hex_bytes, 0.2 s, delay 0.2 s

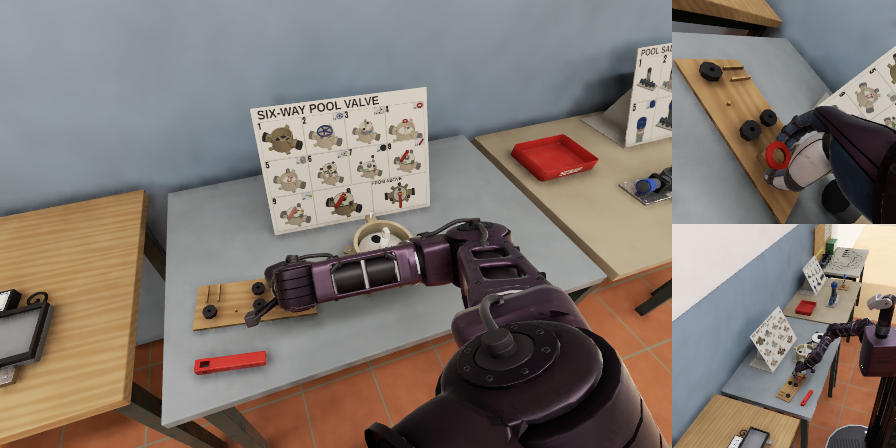R -111 592 330, 0 100 0, -47 0 88, 35, tips 13 17 104, 20 64 105, 5 64 105, -8 34 55, -18 33 49. Base. Camera 1455, 0 75 67, 100 0 0

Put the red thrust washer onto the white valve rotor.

800800800800800800C868007FA7F27F480F7F48007F87F88008008067FD800803800800800
